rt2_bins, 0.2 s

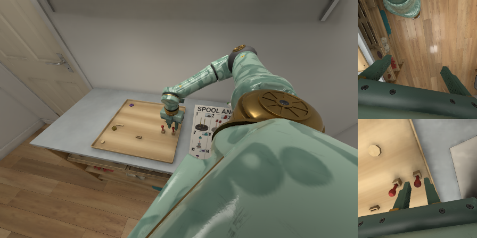R 359 -383 75, -1 0 -100, -97 -25 1, 30. L 349 264 376, 0 0 -100, 0 100 0, 110. Base. Head -55 48. Camera 96 -65 599, 38 -55 -74, -82 -57 0

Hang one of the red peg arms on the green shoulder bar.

0 128 128 125 128 128 128 186 128 128 128 128 128 128 0 128 128 128 128 128
